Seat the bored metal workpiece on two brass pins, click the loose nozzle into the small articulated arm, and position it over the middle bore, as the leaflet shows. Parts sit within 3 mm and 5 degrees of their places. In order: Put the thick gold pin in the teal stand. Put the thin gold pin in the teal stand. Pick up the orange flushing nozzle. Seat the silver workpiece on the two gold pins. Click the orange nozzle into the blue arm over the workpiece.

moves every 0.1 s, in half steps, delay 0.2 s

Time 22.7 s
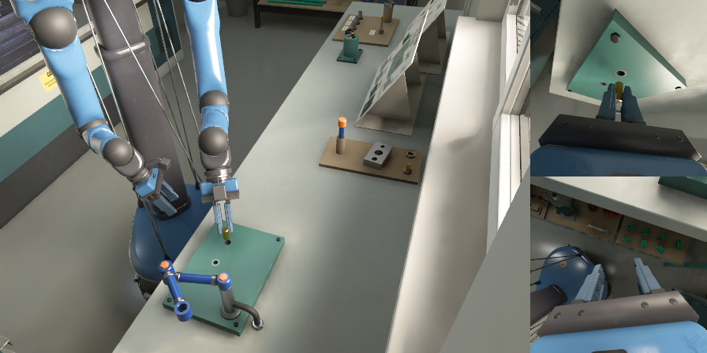C542 R420720465546589497510492401054e348691529 L464705425508579439599500513014e449680537

L500516504501500498500
L500518504
L499516502
L500516500
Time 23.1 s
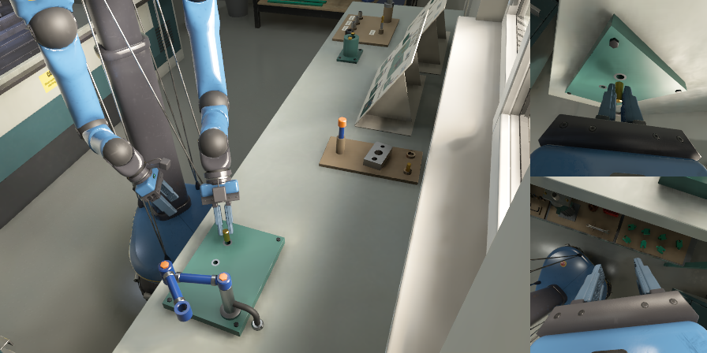C542 R420720465546589498510492401054e348691529 L464707425509579440599499513014e449680537

L500516500
L500516500
L502516501
L502516501
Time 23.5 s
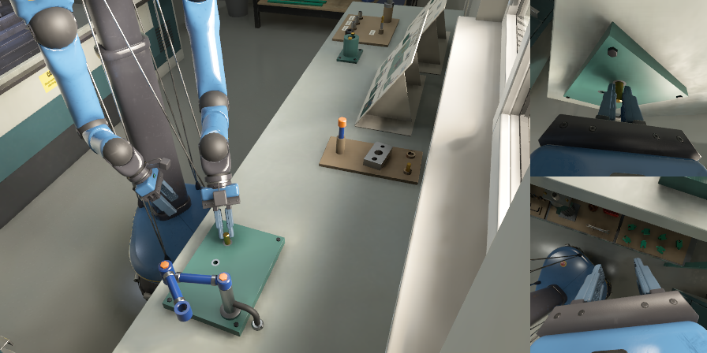C542 R420720465546589497510492401054e348691529 L464710425509579439599499513014e448681538

L501506498502500501500
hold
hold
L500498500498500499529
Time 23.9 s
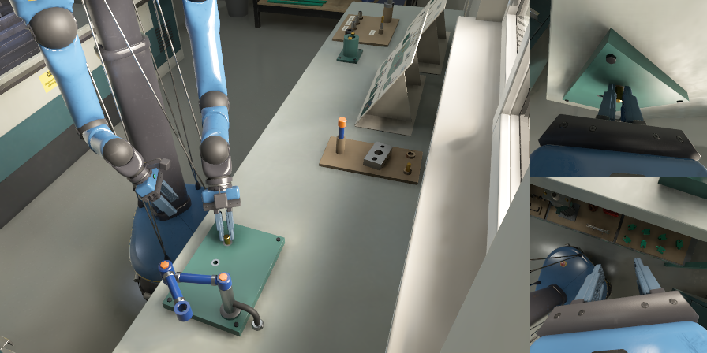C542 R420720465546589498510492401054e348691529 L464712426508580440599500513014e448681539

hold
L500500500500500500500
hold
hold
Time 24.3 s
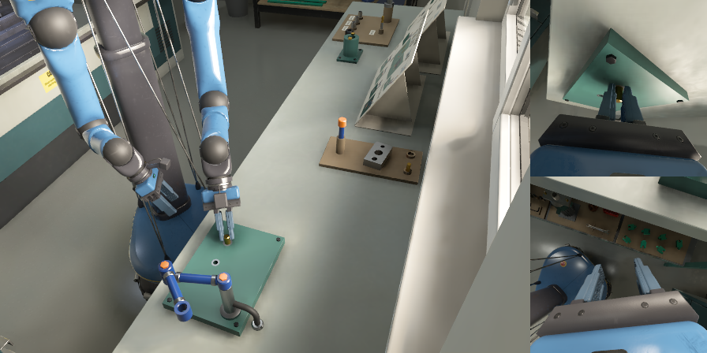C542 R420720465546589497510492401054e348691529 L464712426508579440599499513014e448681539

hold
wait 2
L500498500
L500486500
L502472501500500500496
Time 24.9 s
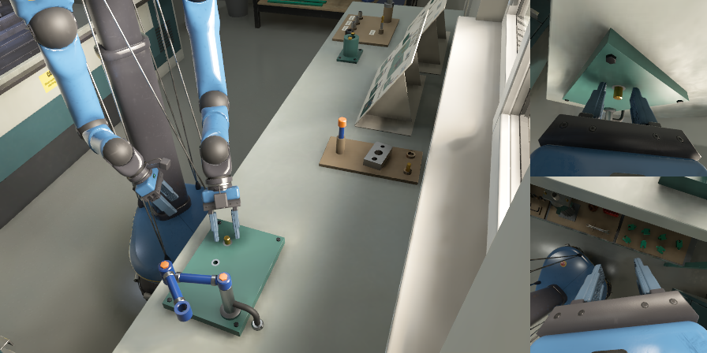C542 R420720465546589497510492401054e348691529 L464712426508580440599500513043e448681539

L515454506506498501500
L531440514511494501500
L555440525514488503500
L578450533516484504500
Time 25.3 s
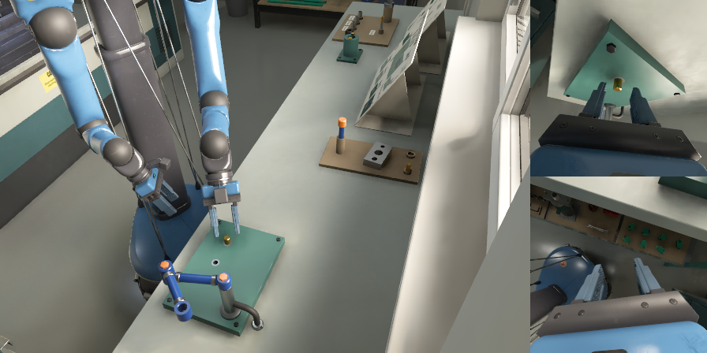C542 R420720465546589497510492401054e348691529 L465706426509581441599500514043e449680537

L591460538516482504500
L594468542514482503500
L594474542514480503500
L595478542514480503500
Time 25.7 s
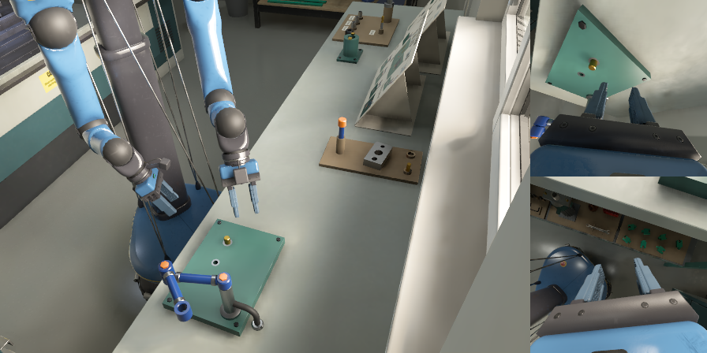C542 R420720465546589498510492401054e348691529 L481695433512587452597500524039e455676532

L595480542512480504500
L594482544512480504500
L594484544510480503500
L593484543507480504500
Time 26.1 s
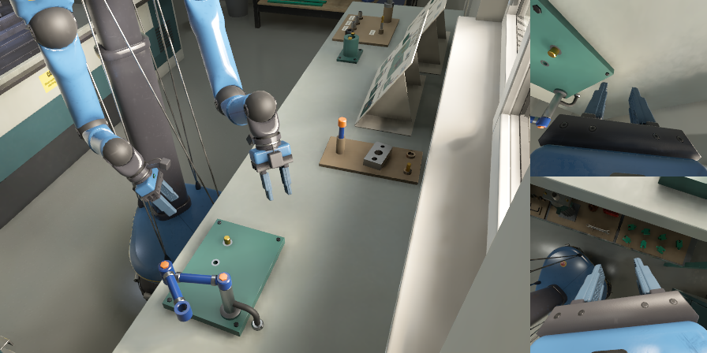C542 R420720465546589498510492401054e348691529 L502690443516591462592500539039e465673530

L594486542507480504500
L595488542505480503500
L594488544504480502500
L594488544504480502500
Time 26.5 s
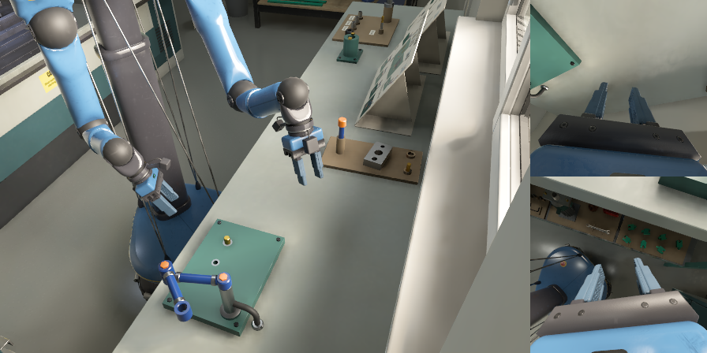C542 R420720465546589497510492401054e348691529 L523686452518594471585500552039e475668530

L593490543503482499500
L593492543501482498500
L594492544498482499500
L594494544498482499500
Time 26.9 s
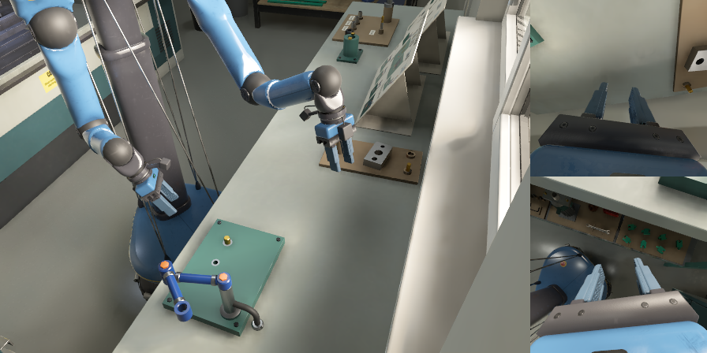C542 R420720465546589497510492401054e348691529 L544684462520595476577500564039e485663531

L594496544497482496500
L594500544497484496500
L594504544498484495500
L593506543497484494500
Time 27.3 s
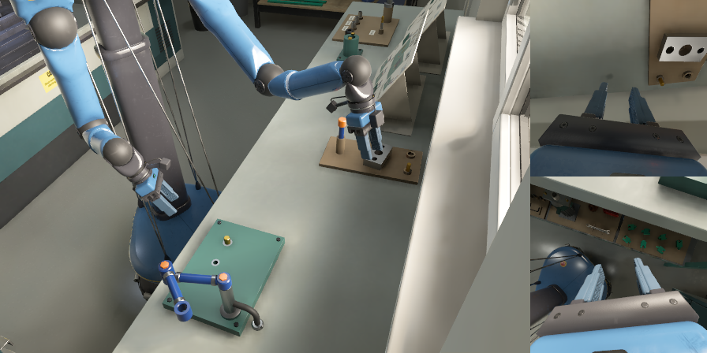C542 R420720465546589497510492401054e348691529 L565683472524594478567500574039e496658534

L590516544495484493500
L586528542495486493500
L565544531497490494500
L541556517497494494500
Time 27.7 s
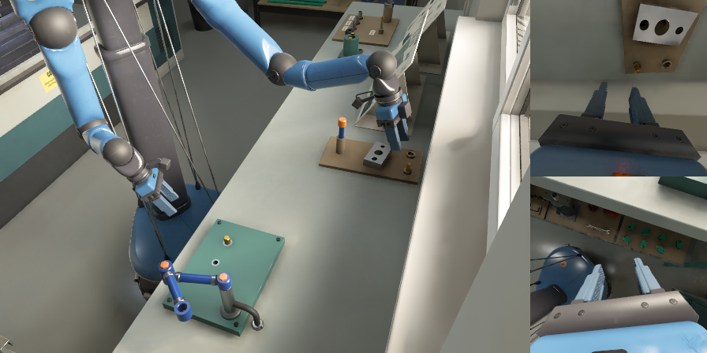C542 R420720465546589497510492401054e348691529 L586685482530593479557500582039e505652539

L519548508
L504530502
L498514499
L498506499
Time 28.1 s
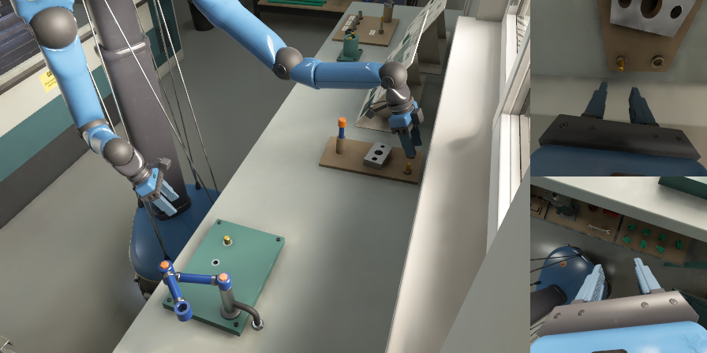C542 R420720465546589497510492401054e348691529 L596696488535591479553500585039e508650542

hold
hold
hold
L498508499
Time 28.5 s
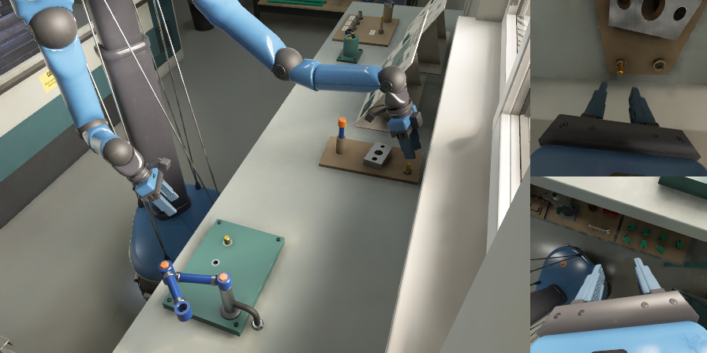C542 R420720465546589497510492401054e348691529 L596698487535591478553500585039e508651542

L498518499
L498532499
L498540499498498499500
L498540499
L500532500500500500460
